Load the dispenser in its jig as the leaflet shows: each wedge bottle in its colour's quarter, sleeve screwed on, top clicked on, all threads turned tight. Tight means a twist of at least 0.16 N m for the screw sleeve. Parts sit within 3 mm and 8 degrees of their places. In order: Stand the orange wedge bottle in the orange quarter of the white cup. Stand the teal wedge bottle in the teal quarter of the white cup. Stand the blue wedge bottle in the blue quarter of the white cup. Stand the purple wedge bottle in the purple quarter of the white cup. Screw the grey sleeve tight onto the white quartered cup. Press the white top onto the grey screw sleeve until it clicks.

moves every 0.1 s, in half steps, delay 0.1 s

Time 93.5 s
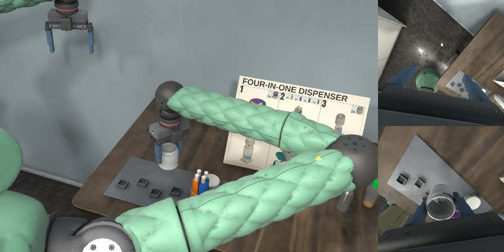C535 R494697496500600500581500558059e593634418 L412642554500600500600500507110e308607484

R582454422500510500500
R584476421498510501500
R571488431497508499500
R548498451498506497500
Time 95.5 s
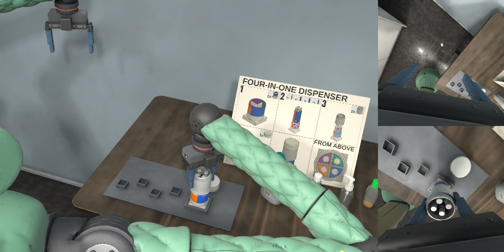C535 R518703474500600500586500550059e602675385 L413642554500600500600500507110e308607485

R498502497
hold
R499502498500500500500
hold
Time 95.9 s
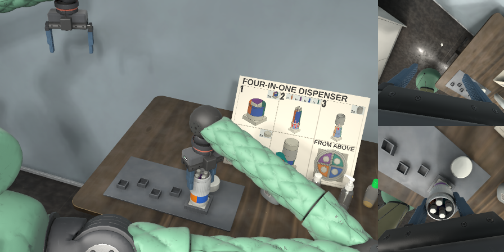C535 R518704474500600500586500550059e602675385 L413642554500600500600500507110e308607485

R499502498500502500500
R499502498500534500500
R499502498500578500500
R499502498500602500500
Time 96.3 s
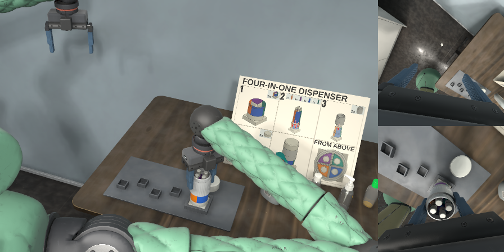C535 R518704474500600500591500541059e602676385 L412642554500600500600500507110e308607485

R499502498500608500500
R499502498500610500500e500488504
R499502498500610500500
R499502498500610500500
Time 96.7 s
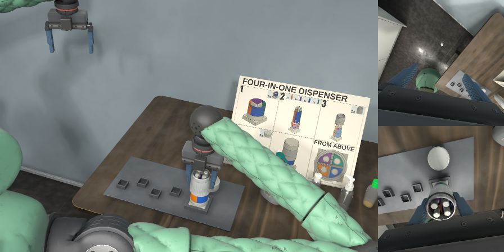C535 R518704474500600500593500464059e602676385 L413642554500600500600500507110e308607485

R499500498500610500500
R499500498500612500500
R499500498500608500500e503490501
R499500498500610500500
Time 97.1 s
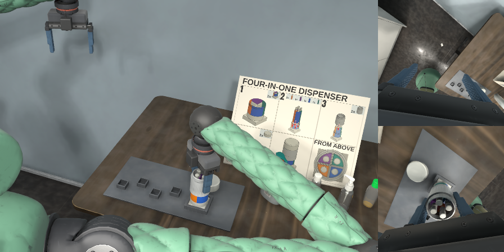C535 R518704474500600500545500411059e602676385 L413642554500600500600500507110e308607485

R499500498500610500500
R499500498500608500500
R499500498501612502500
R498500497501612502500e500492500
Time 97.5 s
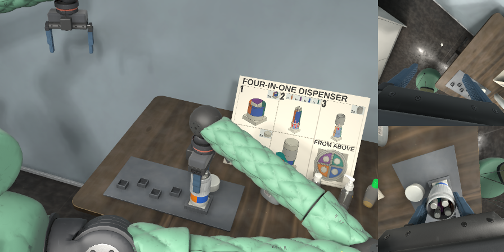C535 R518704474500600500465500406059e602675385 L412642554500600500600500507110e308607485

R498500497500612500500
R498500497500612500500
R499500498501608502500
R499500498501608502500
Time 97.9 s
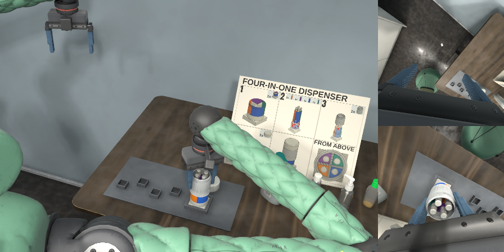C535 R518704474500600500404500473059e602675385 L412642554500600500600500507110e308607485

R499500498500610500500
R498500497500612500500
R498500497502610499500e499492503
R499500498500610500500
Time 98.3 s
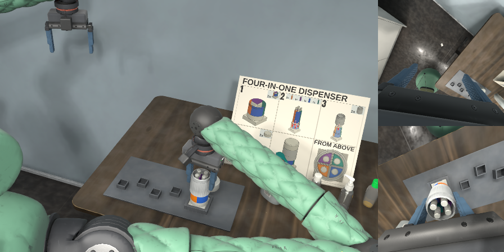C535 R518704474500600500410500543059e602676385 L413642554500600500600500507110e308607485

R499500498500608500500
R498500497502610499500
R498500497502612499500e501492502
R499500498500610500500
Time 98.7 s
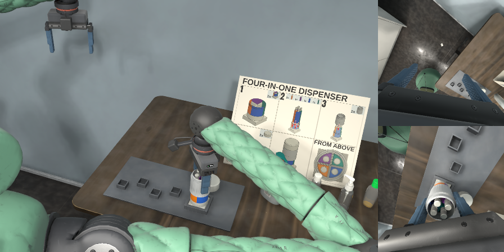C535 R518705474500600500481500598059e602676385 L412642554500600500600500507110e308607485

R499498498500588500500
R499498498500548500500
hold
hold
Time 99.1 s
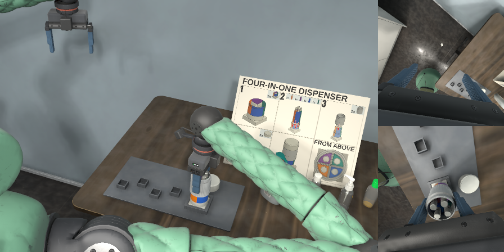C535 R518705474500600500540500591059e602675384 L413642554500600500600500507110e308607485

R498498497502500499513
hold
hold
hold
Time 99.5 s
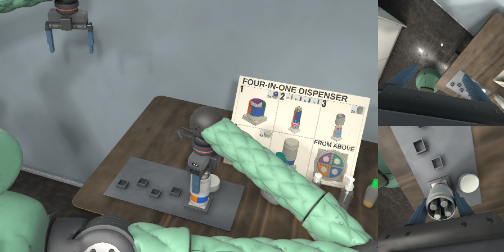C535 R518705474500600500541500591060e602675384 L413642554500600500600500507110e308607485

R499496498500496500500
R497496499500462500500
R497496499500420500500
R499496498500400500500
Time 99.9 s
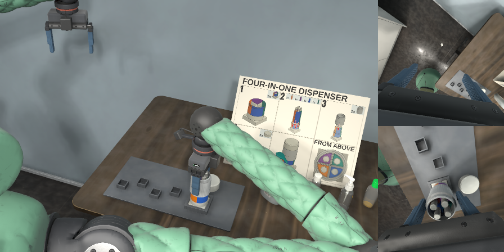C535 R518705474500600500530500595072e602676384 L413642554500600500600500507110e308607485

R499496498500396500500e502488503
R499496498502398499500
R498496497501398497500
R498496497500396500500
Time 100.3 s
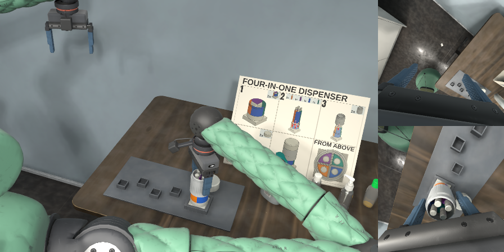C535 R518705474500600500455500589072e602675384 L413642554500600500600500507110e308608484

R499498498500396500500
R499498498500396500500
R499496498500398500500e500486504
R499496498500396500500
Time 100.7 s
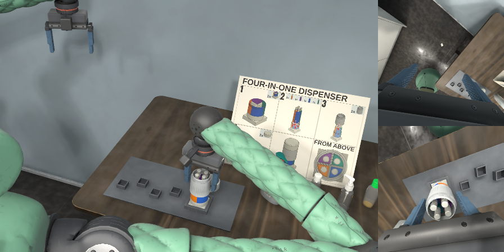C535 R518705474500600500409500541072e602676385 L413642554500600500600500507110e308608484

R498496497502396499500
R498496497502396499500
R499496498499396498500
R499498498499398498500
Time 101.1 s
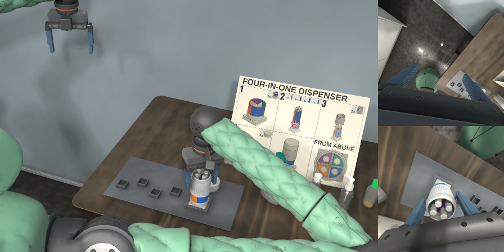C535 R518705474500600500411500454072e602676384 L412642554500600500600500507110e308607485

R497496499500398500500
R497496499500398500500e502490503
R499496498500396500500
R498496497500398500500
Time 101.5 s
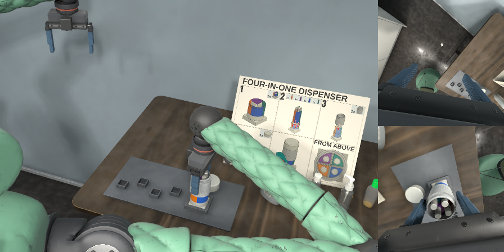C535 R518705474500600500470500405072e602675385 L413642554500600500600500507110e308607485

R498498497502400499500
R499496498502416499500
R499496498500442500483e502488503
R499496498500466500500
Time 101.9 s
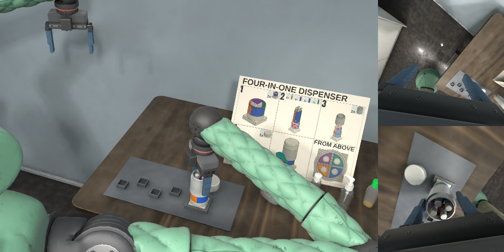C535 R518705474500600500540500408072e602676385 L413642554500600500600500507110e308607485

hold
hold
R498496497500506500500
R498496497500542500500
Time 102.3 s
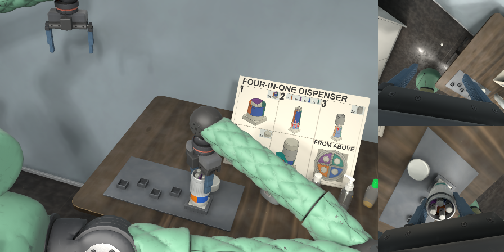C535 R518705474500600500553500415058e602675385 L413642554500600500600500507110e308607484

R498496497500584500495
R499496498500602500500
R499498498500606500500
R499498498500606500500e500488504
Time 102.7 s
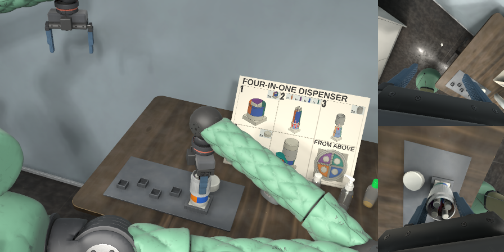C535 R518705474500600500513500401058e602676385 L413642554500600500600500507110e308607484

R498498497500606500500
R498498497500606500500
R499498498500608500500
R499498498500608500500
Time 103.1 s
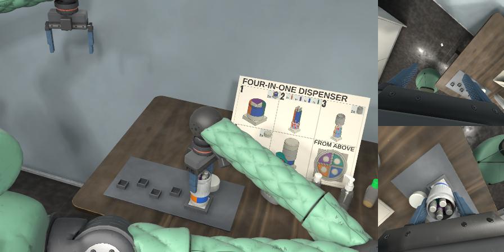C535 R518705474500600500438500422058e602676385 L412642554500600500600500507110e308607485

R498498497500606500500e500488504
R498498497500608500500
R498498497500608500500
R499498498500610500500
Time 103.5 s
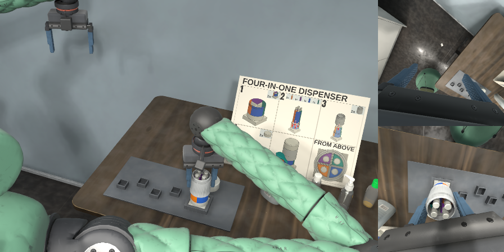C535 R518705474500600500400500502058e602675384 L413642554500600500600500507110e308607485

R499498498500608500500
R498498497500606500500e500488504
R498498497500608500500
R498498497500608500500
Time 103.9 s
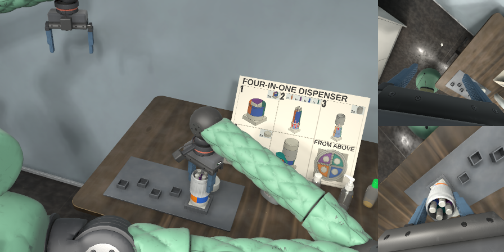C535 R518705474500600500433500575058e602675384 L413642554500600500600500507110e308608485

R499498498500600500500
R499498498500566500500
R498498497500524500500
hold
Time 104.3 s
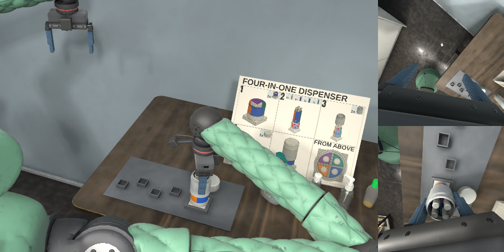C535 R518705474500600500493500600058e602676385 L413642554500600500600500507110e308608484

hold
R499498498500500500514
hold
hold
hold
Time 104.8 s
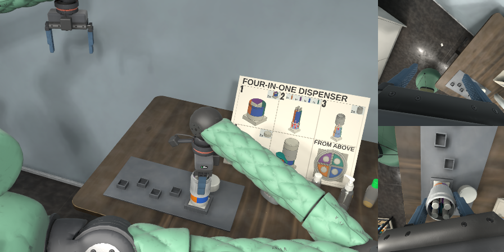C535 R518705474500600500499500600061e602676384 L413642554500600500600500507110e308608484

R496496498500494500500
R496496498500460500500
R499496498500422500500
R499496498500402500500e500488504
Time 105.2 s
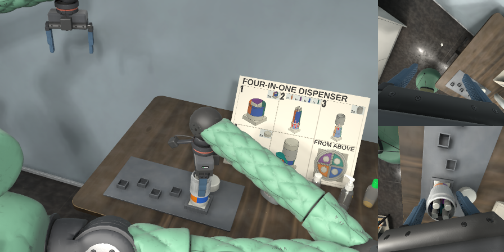C535 R518705474500600500485500599072e602676385 L413642554500600500600500507110e308608485

R499496498500396500500
R499496498500400500500
R499496498502400499500
R498496497502398499500
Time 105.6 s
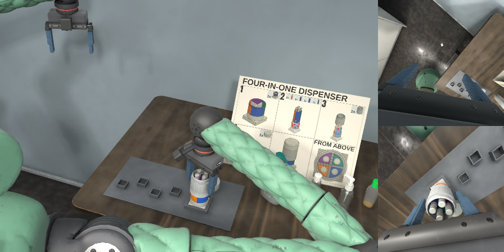C535 R518705474500600500422500562072e602675385 L413642554500600500600500507110e308607485

R498498497500400500500
R499496498500400500500e500486504
R499496498500398500500
R499496498499398498500
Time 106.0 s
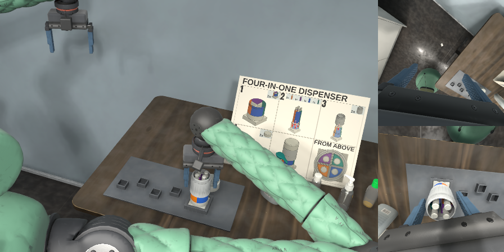C535 R518705474499600500400500499072e602676384 L413642554500600500600500507110e308607485

R499496498502396499500
R497496499502396499500
R498498497500400500500
R498496497500400500500
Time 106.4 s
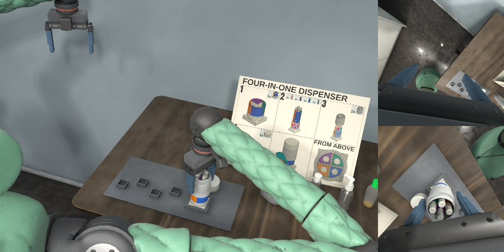C535 R518705474500600500437500422072e602676385 L413642554500600500600500507110e308607485

R499496498500400500500e500486504
R499496498502398499500
R499496498502402499500
R498498497500418500500
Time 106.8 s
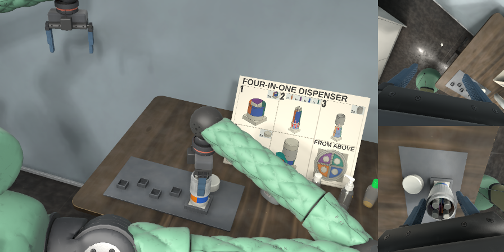C535 R518705474500600500509500400072e602676384 L413642554500600500600500507110e308607485

R497496499500438500482
R499496498500468500500
R499496498500490500500
hold
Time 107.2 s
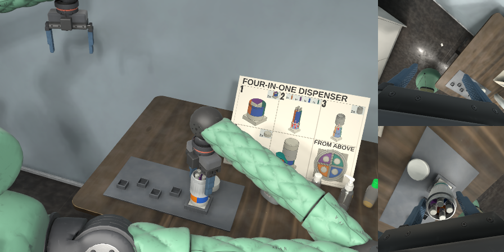C535 R518705474500600500553500415064e602676385 L413642554500600500600500507110e308607485

R498498497502504499500
R498498497502540499500
R499498498500580500494
R499498498500598500500
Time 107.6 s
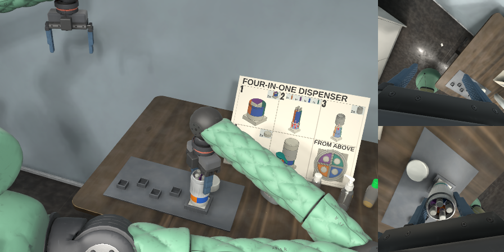C535 R518705474500600500542500409059e602676384 L412642554500600500600500507110e308607485

R499498498500602500500e500484504
R499498498500606500500
R498498497500606500500
R498498497500602500500
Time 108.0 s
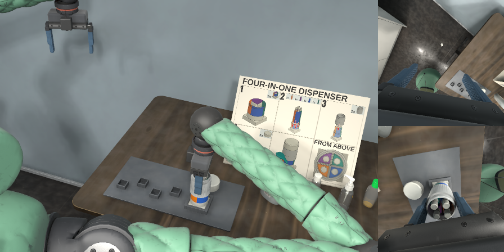C535 R518705474500600500467500406059e602676384 L413642554500600500600500507110e308607485

R498498497500600500500
R498498497498602501500
R499498498498604501500
R498498497498604501500e500484507
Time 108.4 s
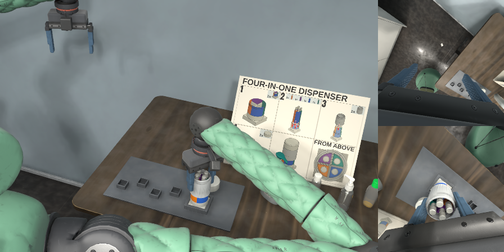C535 R518705474500600501410500456059e602676384 L413642554500600500600500507110e308607485

R498498497500604500500
R498498497500604500500
R498500497498604501500
R498500497498602501500
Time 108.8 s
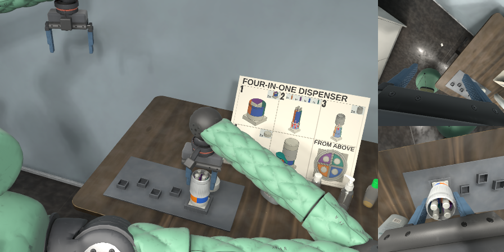C535 R518705474500600500406500534059e602676384 L412642554500600500600500507110e308607485

R498500497500600500500
R498500497500590500500e501490502
R498498497500576500500
R498498497500572500500
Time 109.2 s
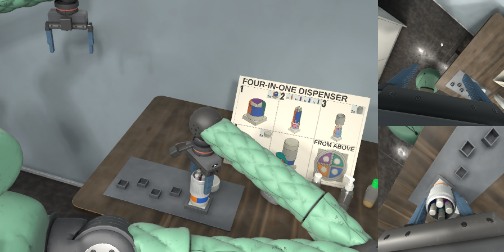C535 R518705474500600500452500588059e602675384 L413642554500600500600500507110e308607485

R499498498500568500500
R499498498500544500500
R499498498500518500500
hold
